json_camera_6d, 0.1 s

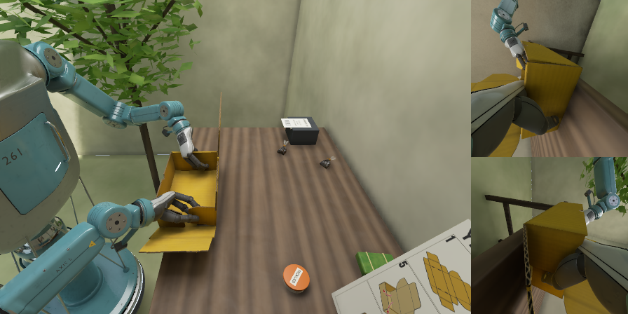R -113 163 647, 82 45 36, -1 -61 79, 0, tips 13 40 124, 23 52 126, 3 52 126. L -115 26 848, 61 61 50, -5 -60 80, 5, tips 16 -40 123, 21 -60 125, 4 -60 124. Base. Camera 562, 1 -80 -60
{"right": {"position": [-0.113, 0.163, 0.647], "rotation": [-0.577, 0.651, 0.492, -0.014, -0.611, 0.791], "gripper": 0.000, "thumb": [0.013, 0.040, 0.124], "index": [0.023, 0.052, 0.126], "middle": [0.003, 0.052, 0.126]}, "left": {"position": [-0.115, 0.026, 0.848], "rotation": [-0.791, 0.513, 0.333, -0.053, -0.600, 0.798], "gripper": 0.005, "thumb": [0.016, -0.040, 0.123], "index": [0.021, -0.060, 0.125], "middle": [0.004, -0.060, 0.124]}, "base": [0.000, 0.000, 0.000]}

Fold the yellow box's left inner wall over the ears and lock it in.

{"right": {"position": [-0.112, 0.168, 0.649], "rotation": [-0.589, 0.650, 0.480, -0.022, -0.607, 0.795], "gripper": 0.000, "thumb": [0.014, 0.060, 0.115], "index": [0.021, 0.042, 0.121], "middle": [0.004, 0.047, 0.123]}, "left": {"position": [-0.115, 0.032, 0.854], "rotation": [-0.786, 0.513, 0.344, -0.046, -0.604, 0.796], "gripper": 0.000, "thumb": [0.017, -0.046, 0.121], "index": [0.021, -0.055, 0.123], "middle": [0.004, -0.058, 0.123]}, "base": [0.000, 0.000, 0.000]}
